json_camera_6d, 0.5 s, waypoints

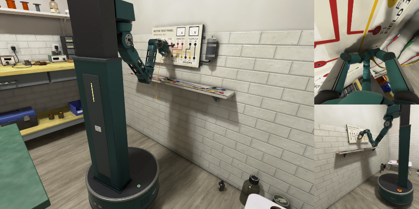R 76 -446 1430, 26 31 91, -61 79 -9, 0, tips 0 1 145, 10 6 151, -10 6 151. Base. Camera 1133, 1 -93 -37
{"arm": {"position": [0.076, -0.446, 1.430], "rotation": [0.748, 0.533, -0.394, -0.608, 0.789, -0.088], "gripper": 0.000, "thumb": [0.000, 0.001, 0.145], "index": [0.010, 0.006, 0.151], "middle": [-0.010, 0.006, 0.151]}, "base": [0.000, 0.000, 0.000]}

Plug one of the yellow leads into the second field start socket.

{"arm": {"position": [0.076, -0.446, 1.430], "rotation": [0.747, 0.534, -0.396, -0.610, 0.788, -0.086], "gripper": 0.006, "thumb": [0.000, -0.014, 0.151], "index": [0.011, 0.006, 0.150], "middle": [-0.011, 0.007, 0.151]}, "base": [0.000, 0.000, 0.000]}
